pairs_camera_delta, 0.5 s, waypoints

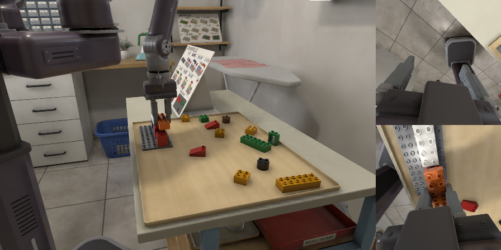R -83 -19 805, 2 93 36, 96 -12 25, 30. L -410 -363 1072, 1 93 36, 68 26 -69, 94. Base. Camera 362, -2 -93 -37

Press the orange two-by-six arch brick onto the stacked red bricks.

R: position x=-8 y=+5 z=-3 rotation rx=+0.0 ry=+2.0 rz=+0.9 grip=-12 | L: position x=+0 y=+0 z=+0 | base forward=+0 left=+0 turn_left=+0.0
